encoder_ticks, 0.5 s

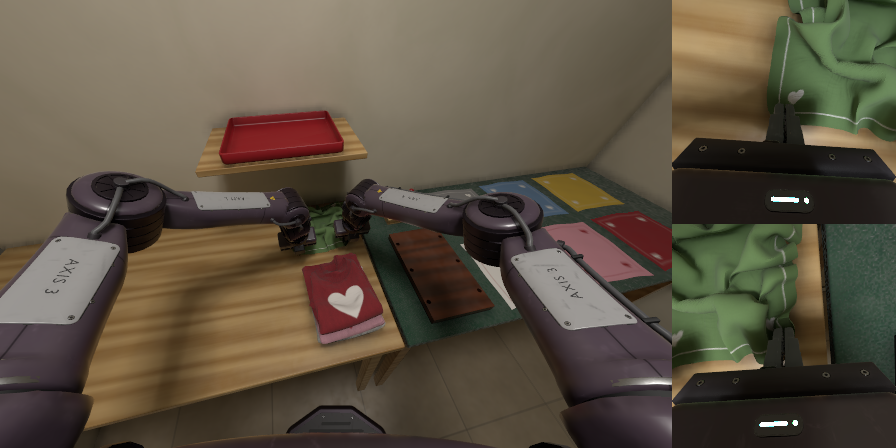R joints 85 8 -111 55 -51 -6 -51, 676 -41 33, 39 8 -92, 19 -98 0, 2. L joints 93 17 -122 75 -54 -12 -16, 627 129 32, 38 10 -92, 25 -97 0, 1. Torso joints 730. Base. Head 0 45. Camera 139 1 643, 70 0 -71, 0 -100 0
3014,2139,784,2671,1472,1975,1462,2,3106,2245,659,2898,1433,1915,1864,1,730,0,0,2048,2049,2561

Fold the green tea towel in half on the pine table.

3016,2140,785,2673,1469,1975,1463,0,3108,2246,660,2899,1431,1916,1864,0,730,0,0,2048,2048,2561
